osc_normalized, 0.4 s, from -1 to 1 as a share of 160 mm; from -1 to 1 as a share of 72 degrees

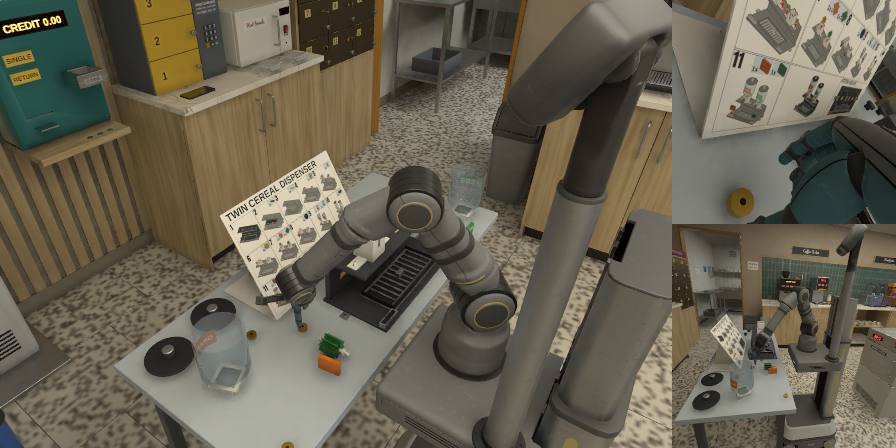R 441 90 63, 0 0 -100, 50 -86 0, 39, tips 13 5 106, 15 75 106, 4 39 81. Base. Camera -108 693 887, 49 -66 -57, -81 -59 -1

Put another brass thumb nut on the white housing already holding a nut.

[0.000, 0.000, 0.000, 0.000, 0.000, 0.000, -1.00, 0.000, -0.037, -0.008, 0.015, 0.042, -0.007, 0.006, 0.202, 0.054, 0.000, 0.000, 0.000]
